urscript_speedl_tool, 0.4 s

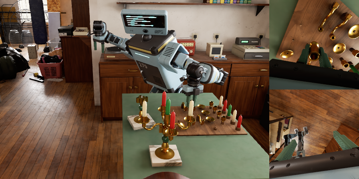R -295 468 2027, 0 100 0, -63 0 78, 110. L 334 606 1264, 0 100 0, 92 0 38, 28. Base. Camera 702, 0 38 93, 100 -1 0

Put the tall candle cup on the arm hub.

speedl(in_tool([0.000, 0.000, 0.000, 0.00, 0.00, 0.00]), a=5) # right
rq_move(0) # right
speedl(in_tool([0.039, -0.171, -0.097, -0.01, 0.00, -0.67]), a=5) # left
rq_move(255) # left
set_base([0.000, 0.000, 0.000])
